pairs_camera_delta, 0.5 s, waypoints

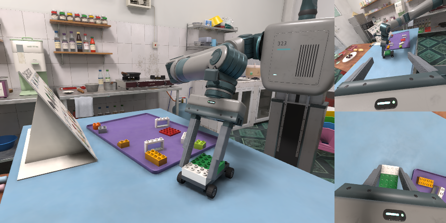R 70 129 452, -29 95 -9, -76 -18 62, 62. L 447 -51 319, -83 21 52, 52 -5 85, 128. Base. Camera 1135, 1 -97 -26

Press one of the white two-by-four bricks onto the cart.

R: position x=+1 y=+1 z=+2 rotation rx=+0.6 ry=+0.2 rz=-0.6 grip=-10 | L: position x=-1 y=+1 z=-1 rotation rx=+0.0 ry=+0.0 rz=-0.1 | base forward=+0 left=+0 turn_left=+0.0
